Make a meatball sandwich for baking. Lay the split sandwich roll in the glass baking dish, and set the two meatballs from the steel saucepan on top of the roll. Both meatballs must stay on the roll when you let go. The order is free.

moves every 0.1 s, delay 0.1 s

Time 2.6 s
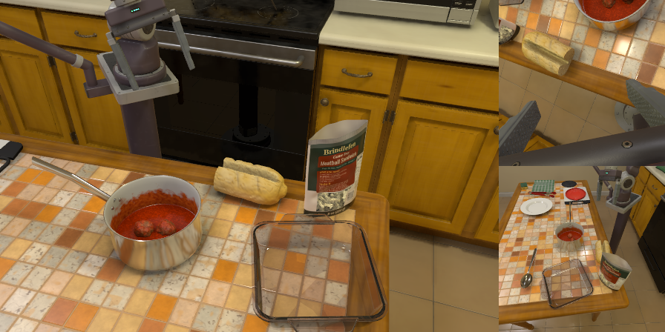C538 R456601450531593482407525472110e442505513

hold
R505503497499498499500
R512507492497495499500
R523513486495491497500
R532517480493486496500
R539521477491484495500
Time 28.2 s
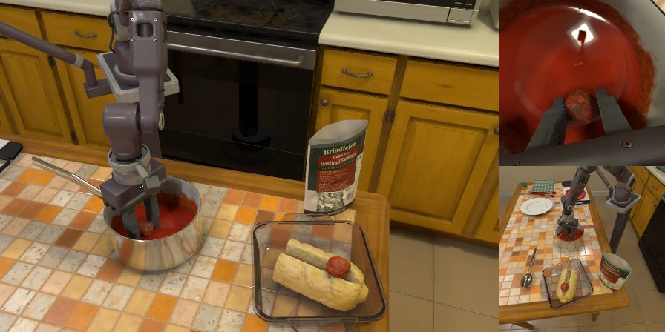C538 R448660396500600500437500422036e458542429

R500500500500500500497
hold
hold
hold
R500500500500500500497
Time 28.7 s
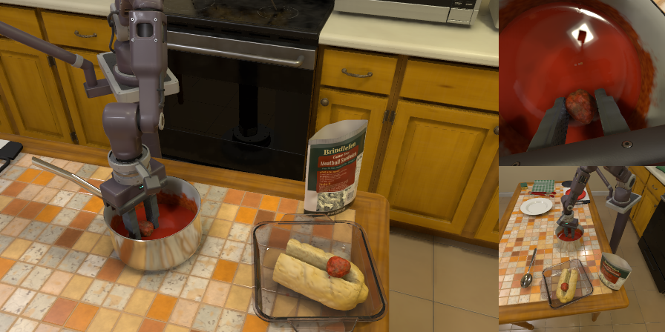C538 R448660396500600500437500422033e458542429

hold
R500500500500500500497
hold
hold
hold
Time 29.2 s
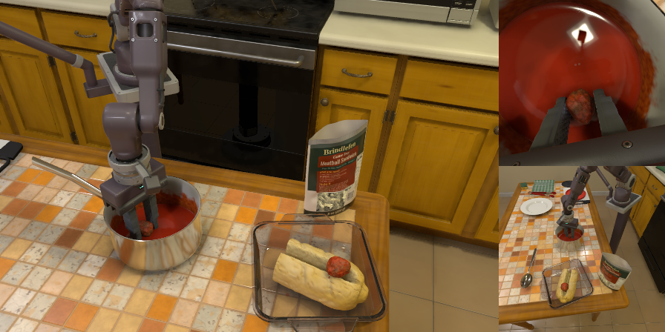C538 R448660396500600500437500422030e458542429

hold
hold
hold
hold
hold
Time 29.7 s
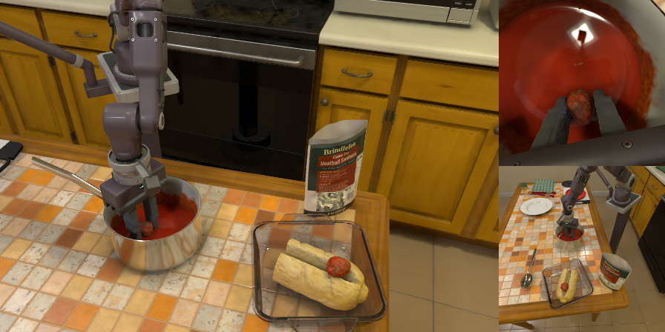C538 R448660396500600500437500422030e458542429

hold
hold
hold
hold
hold
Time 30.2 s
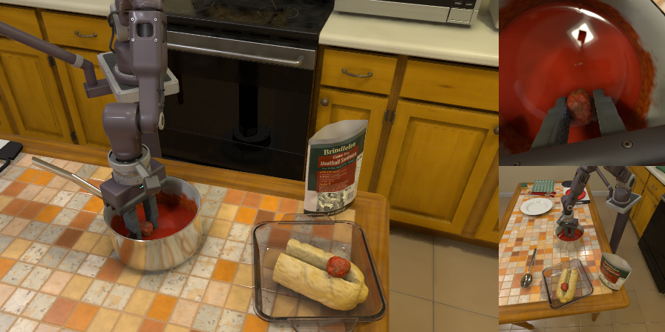C538 R448660396500600500437500422030e458542429

R500493500
R500484500
R500468500
R501455500
R503446499
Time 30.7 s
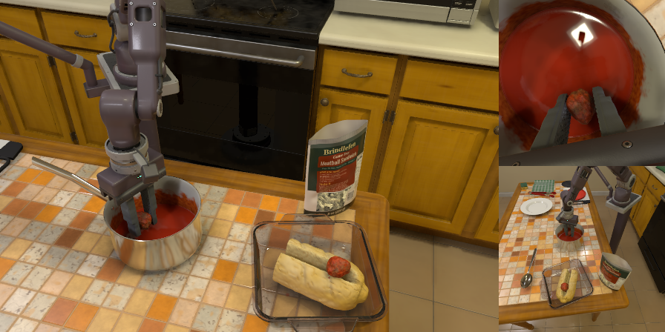C538 R448652396500600500437500422030e458538432

R509445496498499498500
R526457490495499493500
R544473484492498487500
R557487479490498484500
R561495478489498483500
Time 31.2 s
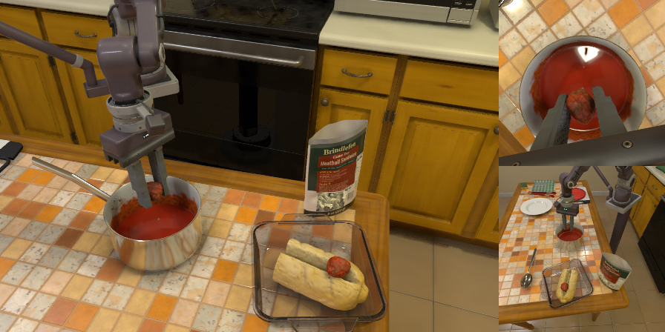C538 R459632391511599492438501421030e457526443

R563500477488498482500
R563501477488498482500
R562501477487498482500
R562501477487498482500e487512482
R562503478487498482500
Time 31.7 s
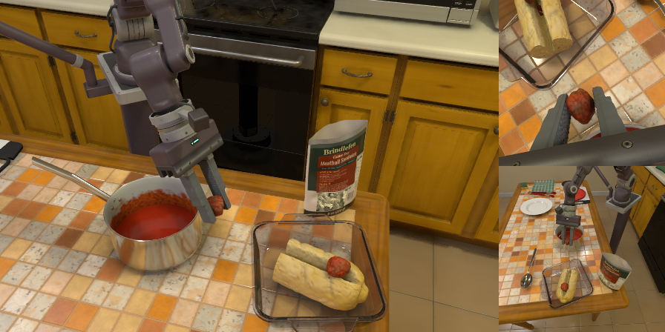C538 R488632381537589475441501419030e456528441

R563503477487498482500
R563503478487498482500
R561504478487498482500
R557505479488498483500
R550507481489499484500
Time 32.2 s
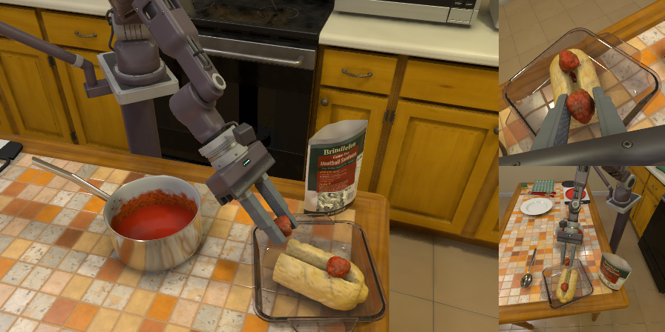C538 R518634370560569460445500417030e450540428

R533513487492500489500
R515519492
R503519497
R500515499
R500509500
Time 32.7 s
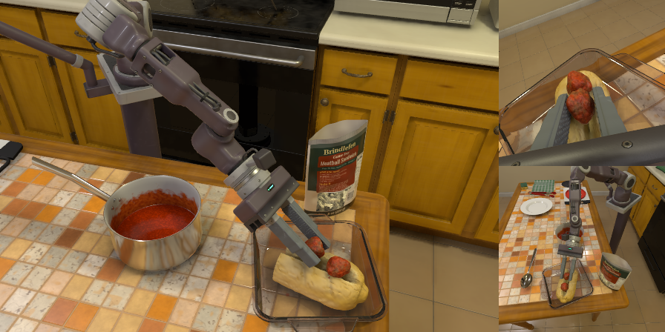C538 R529641366568558455445500416030e443559417

hold
hold
hold
hold
R500500500500500500518
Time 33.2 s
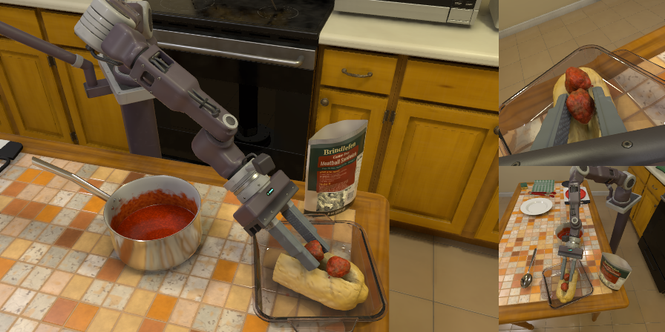C538 R529642366568558455445500416030e442562416

hold
hold
hold
hold
hold
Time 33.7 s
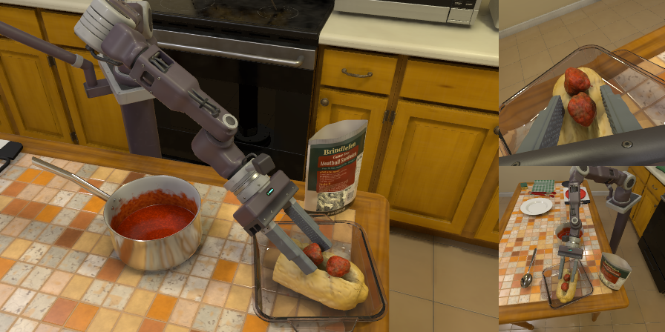C538 R529642366568558455445500416048e442562416

R500499500
R499491501
R498481502500500500540
R493468505500500500540
R488460508500500500540
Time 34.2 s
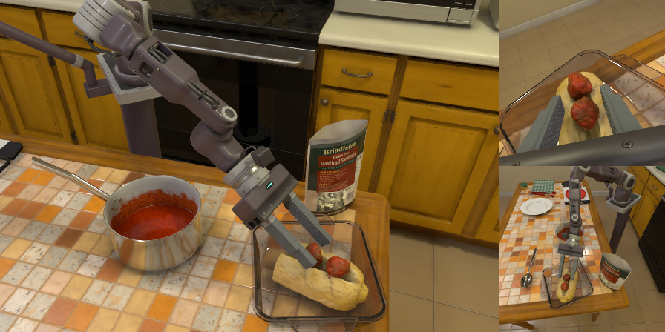C538 R528638366568558455445500416048e442559417

R482457511500500500540
R480458512500500500540
R481463513500500500523
R484470510
R488479508
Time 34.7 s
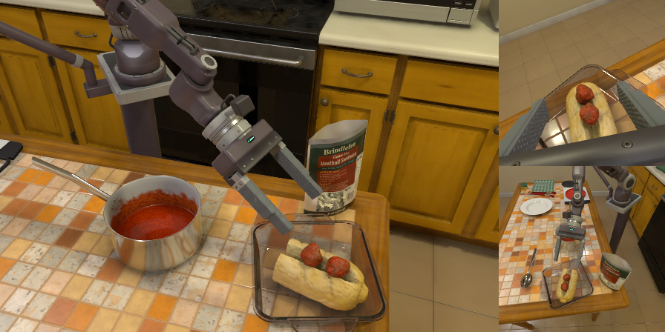C538 R520619372568558455445499417088e436541425

R493486505
R496493502
hold
hold
hold
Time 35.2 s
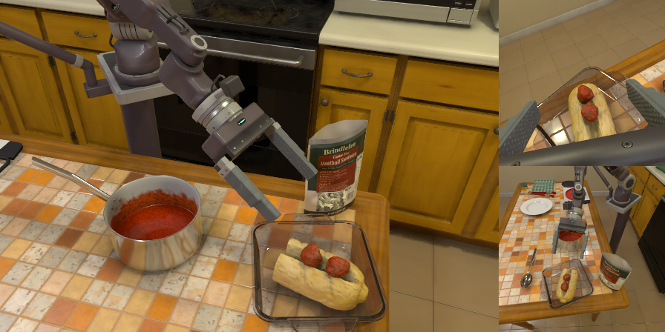C538 R517614374568558455445499417110e434534430

hold
hold
hold
hold
hold
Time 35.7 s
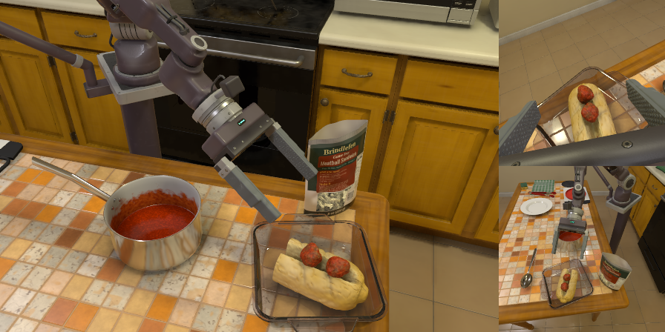C538 R517614373568558455445499417110e434535429

hold
hold
hold
hold
hold
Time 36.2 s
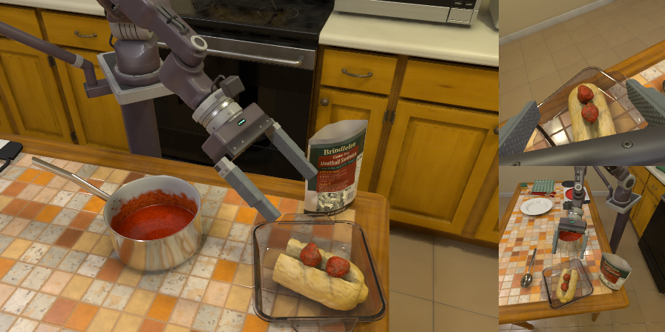C538 R517614373568558455445499417110e434535429

hold
hold
hold
hold
hold
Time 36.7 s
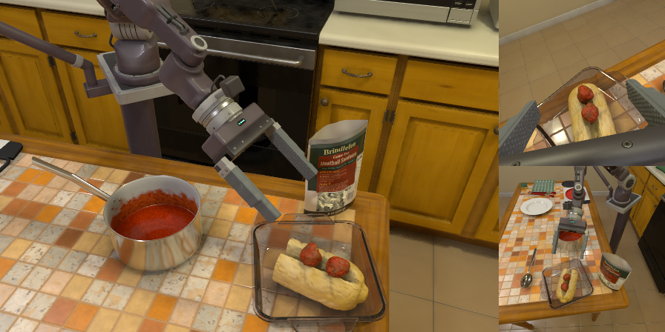C538 R517614373568558455445499417110e434535429

hold
hold
hold
hold
hold
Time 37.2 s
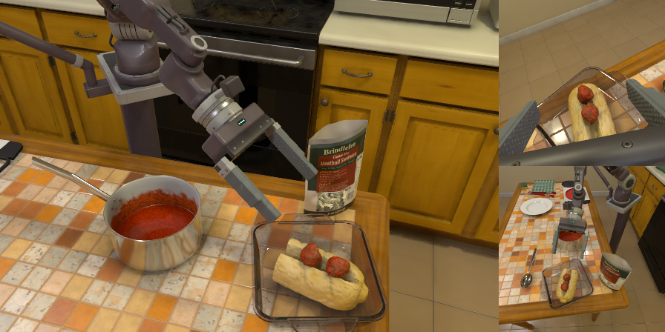C538 R517614373568558455445499417110e434535429

hold
hold
hold
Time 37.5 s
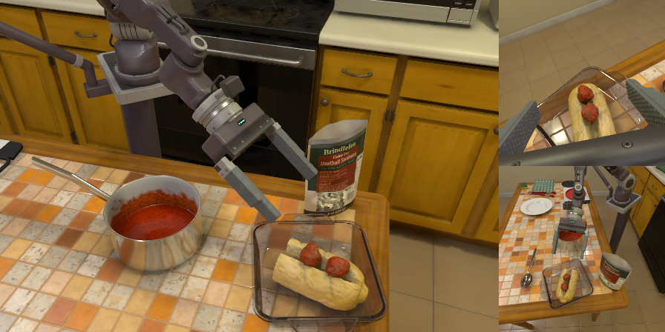C538 R517614373568558455445499417110e434535429

hold
hold
hold
hold
hold
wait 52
done
